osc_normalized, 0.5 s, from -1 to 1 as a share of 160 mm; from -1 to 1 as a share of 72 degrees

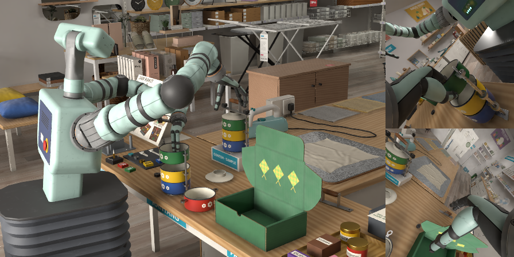R 519 -221 364, 0 0 -100, 100 0 0, 81, tips 13 -10 103, 18 89 104, 3 90 105. L 425 51 146, -17 -32 -93, 35 86 -36, 0, tips 12 -32 105, 18 -44 106, 3 -44 105. Base. Camera -285 -1750 812, 38 88 -29, 91 -41 -4

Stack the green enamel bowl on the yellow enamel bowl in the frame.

[0.000, 0.000, 0.000, 0.000, 0.000, 0.000, -1.00, 0.000, 0.000, 0.000, 0.000, 0.000, 0.000, 0.000, 0.000, 0.000, 0.002, 0.001, -0.053, 0.000, 0.000, 0.000, 1.00, 0.000, 0.000, 0.000, 0.000, 0.000, 0.000, 0.000, 0.000, 0.000, 0.000, 0.000, 0.000]
